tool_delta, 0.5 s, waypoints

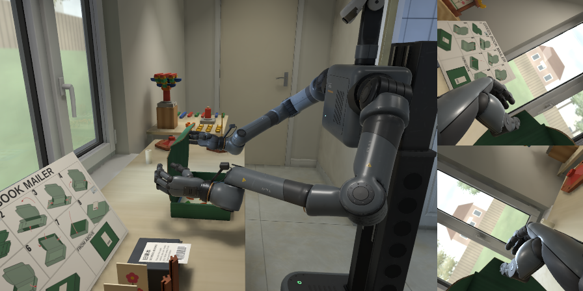R -121 339 1263, -71 -23 -67, -69 4 72, 28, tips 17 24 124, 25 69 125, 6 69 124, -15 69 121. L -156 339 872, -58 -22 78, 81 -1 59, 28, tips 17 -25 124, 26 -69 124, 6 -69 125, -15 -69 121. Base. Camera 1242, 0 29 96, 100 -1 0

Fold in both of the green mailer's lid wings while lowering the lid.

R494481522510500503499t500500500i500500500m500500500r500500500 L495517519490500498499t500500500i500500500r500500500 B500500500
